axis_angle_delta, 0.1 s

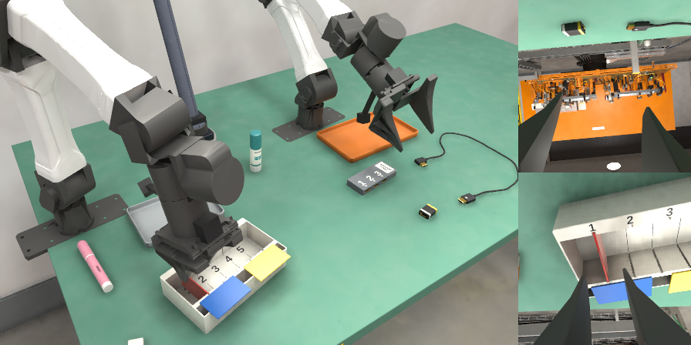R 342 -205 71, 31 6 -95, -17 99 0, 34. L 351 302 113, 90 -3 -44, 16 95 27, 75. Camera 746 -393 598, -62 48 -62, 61 79 1

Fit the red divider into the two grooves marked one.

right position: -0.9 -0.3 1.9; rotation: 0.32 -0.95 0.01 4.2; gripper: 4.4
left position: 0.0 0.0 0.0
